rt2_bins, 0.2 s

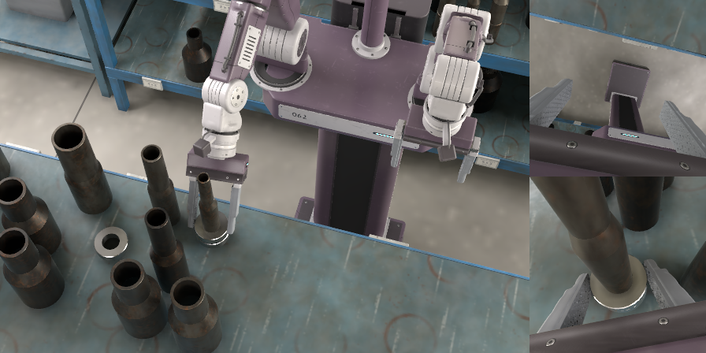R 536 -191 1437, 68 7 -73, 10 -100 0, 66. L 390 187 1593, 0 0 -100, 0 -100 0, 110. Camera 1196 149 2869, -48 -16 -86, -29 96 -2

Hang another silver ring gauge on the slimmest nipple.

0 128 128 126 128 128 128 125 128 128 128 128 128 128 0
